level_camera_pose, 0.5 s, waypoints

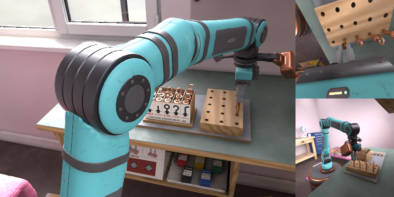R 280 486 762, 0 100 0, 29 0 96, 12. Base. Camera 613, -3 53 85, 100 6 0
R570621441500600500529500596012 B500500500

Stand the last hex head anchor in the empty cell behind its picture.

R560591446500600500530500595000
